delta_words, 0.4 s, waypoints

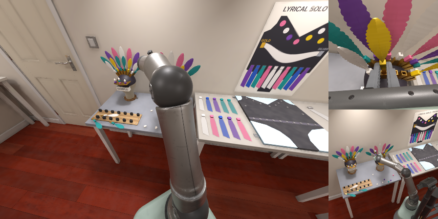R -18 297 739, 36 54 77, 91 -38 -15, 12. Base. Head -27 40. Camera 611, 0 64 77, 100 0 0

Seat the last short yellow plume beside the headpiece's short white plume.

R down 5 near 1 tipaway 0 close 12 B500500500
